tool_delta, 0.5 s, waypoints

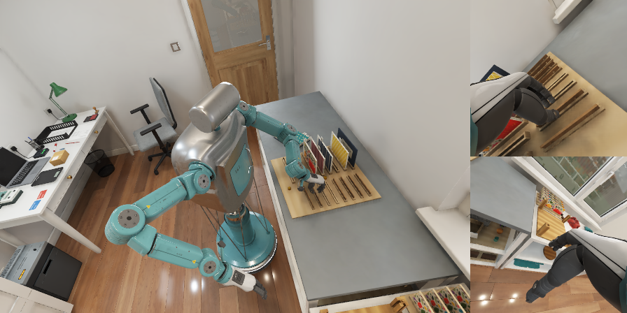R -136 913 266, 0 100 0, 93 0 -38, 96, tips 15 -12 123, 21 106 124, 4 106 125. L 224 1021 732, 0 100 0, -99 0 -14, 17, tips 15 -31 125, 21 -63 126, 4 -63 125. Base. Camera 1076, -14 68 72, 98 20 0

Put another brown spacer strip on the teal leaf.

R500500500 L500501521499501499483t500488500i500511500m500510500 B500500500
